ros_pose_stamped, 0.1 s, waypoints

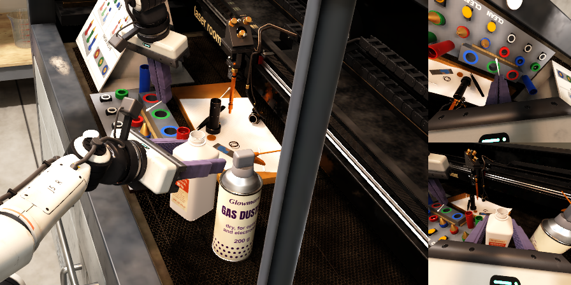R 569 63 106, 64 67 -37, 72 -69 0, 60. L 478 325 66, 14 24 -96, -85 53 1, 1. Base. Camera 559 -793 726, 2 82 -57, 100 3 8
right_pose: {position: {x: 0.5688, y: 0.0627, z: 0.1058}, orientation: {x: -0.761, y: -0.324, z: -0.517, w: 0.221}}
right_gripper: {position: 0.0601}
left_pose: {position: {x: 0.4777, y: 0.3250, z: 0.0657}, orientation: {x: -0.482, y: 0.865, z: 0.071, w: 0.120}}
left_gripper: {position: 0.0012}
base: {forward: 0.0000, left: 0.0000, turn_left: 0.000}

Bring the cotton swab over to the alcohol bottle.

right_pose: {position: {x: 0.5688, y: 0.0630, z: 0.1061}, orientation: {x: -0.762, y: -0.324, z: -0.516, w: 0.222}}
right_gripper: {position: 0.0480}
left_pose: {position: {x: 0.4190, y: 0.2769, z: 0.0639}, orientation: {x: -0.524, y: 0.840, z: 0.079, w: 0.121}}
left_gripper: {position: 0.0000}
base: {forward: -0.0004, left: 0.0000, turn_left: 0.000}
